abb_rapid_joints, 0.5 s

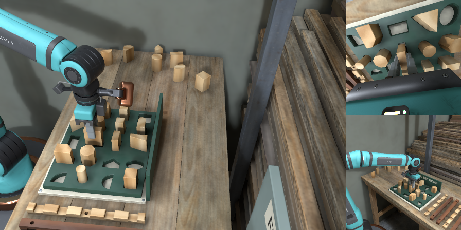R joints 21 -15 117 0 78 -18, 470 -154 81, 0 0 -100, 5 100 0, 18. Camera 695 -863 791, 0 75 -67, 100 3 4
MoveAbsJ [20.7,-14.9,117.0,0.1,78.0,-17.9], vmax, fine, tool0;
g_MoveTo 17.9;

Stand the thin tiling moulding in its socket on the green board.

MoveAbsJ [20.6,-15.0,117.2,0.1,77.9,-17.8], vmax, fine, tool0;
g_MoveTo 0.0;
